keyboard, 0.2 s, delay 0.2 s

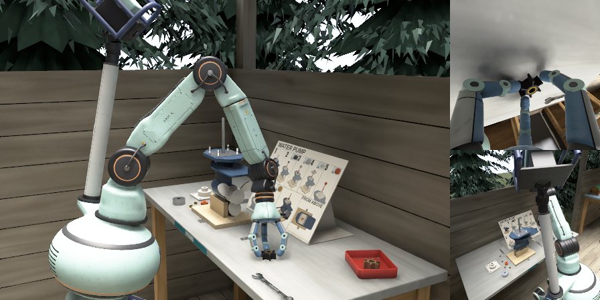R 129 578 1316, 4 90 -43, 7 -44 -90, 43, tips 0 -17 133, 32 18 148, -31 18 148. Base. Camera 1313, 0 20 98, 100 0 0

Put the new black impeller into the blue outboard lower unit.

> x9 index -4 -2 0 middle 4 -3 0
